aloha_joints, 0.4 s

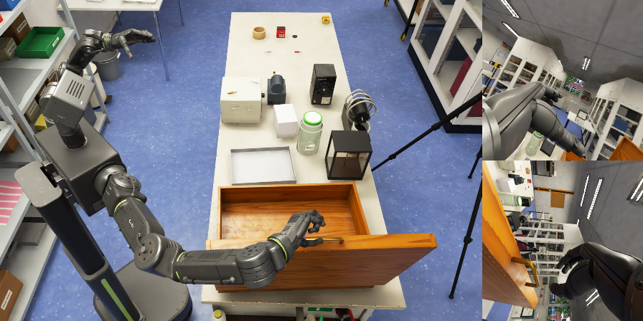R joints 54 108 -22 47 137 -69 -103, 316 -760 602, 70 -50 -51, 70 61 37, 26, tips 13 20 104, 20 58 105, 5 58 105, -8 34 56, -18 33 50. L joints 80 62 -29 127 -94 44 -87, 402 109 675, 9 -98 -18, -93 -2 -37, 81, tips 13 10 103, 18 -89 104, 3 -89 105, -11 -90 102, -24 -88 86. Torso joints 893. Camera -119 -970 1368, 45 49 -75, 73 -68 -1
[1.394, 1.083, -0.498, 2.224, -1.638, 0.774, -1.514, 1.00, 0.013, 0.010, 0.103, 0.018, -0.089, 0.104, 0.003, -0.089, 0.105, -0.011, -0.090, 0.102, -0.024, -0.088, 0.086, 0.938, 1.881, -0.382, 0.814, 2.383, -1.205, -1.797, 0.32, 0.013, 0.020, 0.104, 0.020, 0.058, 0.105, 0.005, 0.058, 0.105, -0.008, 0.034, 0.056, -0.018, 0.033, 0.050, 0.893]

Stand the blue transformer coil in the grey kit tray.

[1.394, 1.083, -0.498, 2.224, -1.638, 0.774, -1.515, 1.00, 0.013, 0.010, 0.103, 0.018, -0.089, 0.104, 0.003, -0.089, 0.105, -0.011, -0.090, 0.102, -0.024, -0.088, 0.086, 1.000, 1.910, -0.449, 0.914, 2.361, -1.103, -1.732, 0.40, 0.013, 0.016, 0.104, 0.020, 0.063, 0.105, 0.005, 0.063, 0.105, -0.009, 0.034, 0.055, -0.018, 0.033, 0.050, 0.893]
